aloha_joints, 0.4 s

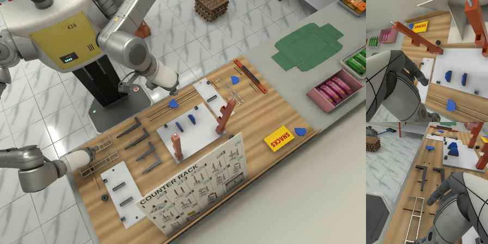R joints 46 57 -35 111 109 -84 -14, 512 -189 878, -42 2 -91, 17 98 -6, 46, tips 12 8 134, 16 93 136, 7 47 80, -11 43 71. L joints 127 59 -105 113 111 -93 112, 565 193 1106, -34 -5 -94, -62 -74 27, 36, tips 13 -14 134, 16 -87 136, 7 -47 80, -11 -43 71. Torso joints 631. Base. Camera 920 67 1701, -33 19 -92, 54 84 -2
[2.210, 1.031, -1.827, 1.965, 1.930, -1.631, 1.949, 0.35, 0.013, -0.014, 0.134, 0.016, -0.087, 0.136, 0.007, -0.047, 0.080, -0.011, -0.043, 0.071, 0.805, 0.986, -0.607, 1.946, 1.905, -1.467, -0.245, 0.44, 0.012, 0.008, 0.134, 0.016, 0.093, 0.136, 0.007, 0.047, 0.080, -0.011, 0.043, 0.071, 0.631, 0.000, 0.000, 0.000]

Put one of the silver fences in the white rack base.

[2.210, 1.032, -1.826, 1.966, 1.930, -1.631, 1.949, 0.35, 0.013, -0.014, 0.134, 0.016, -0.087, 0.136, 0.007, -0.047, 0.080, -0.011, -0.043, 0.071, 0.788, 0.921, -0.635, 1.861, 1.970, -1.531, -0.361, 0.44, 0.011, 0.008, 0.134, 0.016, 0.094, 0.136, 0.007, 0.047, 0.080, -0.011, 0.043, 0.071, 0.631, 0.000, 0.000, 0.000]
